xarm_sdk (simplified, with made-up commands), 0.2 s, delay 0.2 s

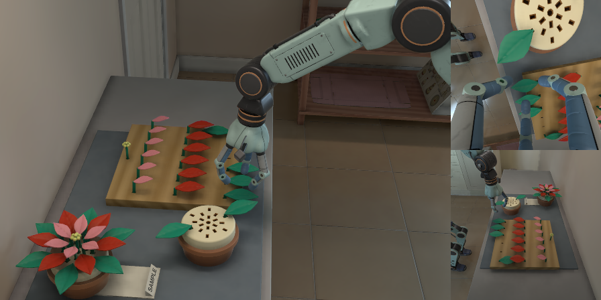R 540 -159 127, 10 4 -99, 77 -64 5, 50, tips 0 -33 147, 29 16 147, -29 17 147. Base. Camera 514 913 976, 5 -81 -59, -100 -7 2
arm.set_servo_cartesian([539.7, -158.7, 127.4, 177.2, -5.4, 50.6])
arm.set_gripper_position(300)
arm.move_thumb(0.0, -33.1, 146.6)
arm.move_index(28.5, 16.1, 146.6)
arm.move_middle(-29.0, 16.6, 147.1)
base.move(0.0, 0.0, 0.0)

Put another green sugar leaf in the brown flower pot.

arm.set_servo_cartesian([534.4, -267.4, 97.6, 174.0, -10.2, 35.6])
arm.set_gripper_position(297)
arm.move_index(28.3, 16.2, 146.9)
arm.move_middle(-29.2, 16.6, 147.1)
base.move(0.2, 0.0, 0.0)
